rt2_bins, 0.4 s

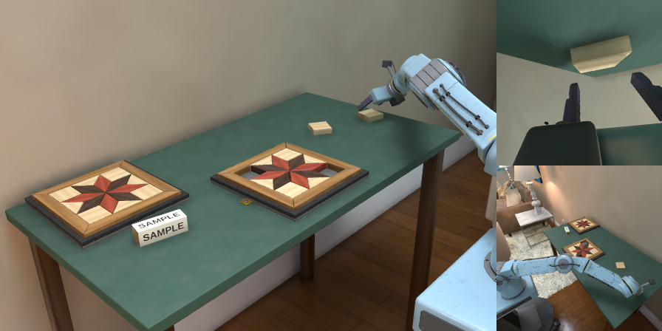R 729 -504 49, 72 -18 -67, 25 97 1, 69. Base. Camera -181 957 659, 65 -62 -44, -70 -71 -4

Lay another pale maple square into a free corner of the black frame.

0 128 127 124 128 128 128 9 128 128 128
